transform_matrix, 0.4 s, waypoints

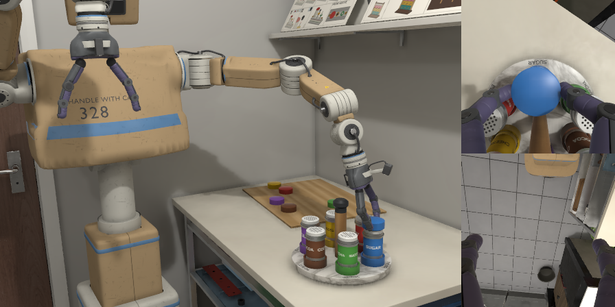R 394 -113 469, 0 0 -100, 0 100 0, 126, tips 0 -74 146, 0 74 147. L 510 512 131, 26 15 -95, 50 -86 0, 47, tips 0 30 145, 0 -34 146. Base. Camera 1365 -340 568, -86 46 -21, 48 88 -4
right matrix: -1.000 0.000 -0.002 0.394 0.000 1.000 -0.002 -0.113 0.002 -0.002 -1.000 0.469; gripper: 0.126; thumb: 0.000 -0.074 0.146; index: 0.000 0.074 0.147
left matrix: 0.825 0.503 0.257 0.510 0.481 -0.864 0.149 0.512 0.297 0.001 -0.955 0.131; gripper: 0.047; thumb: 0.000 0.030 0.145; index: 0.000 -0.034 0.146
base: 0.000 0.000 0.000

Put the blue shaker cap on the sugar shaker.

right matrix: -1.000 0.000 -0.001 0.394 0.000 1.000 -0.001 -0.113 0.001 -0.001 -1.000 0.469
left matrix: 0.825 0.503 0.257 0.509 0.481 -0.864 0.149 0.512 0.298 0.001 -0.955 0.110; gripper: 0.033; thumb: 0.000 0.000 0.135; index: 0.000 0.012 0.127
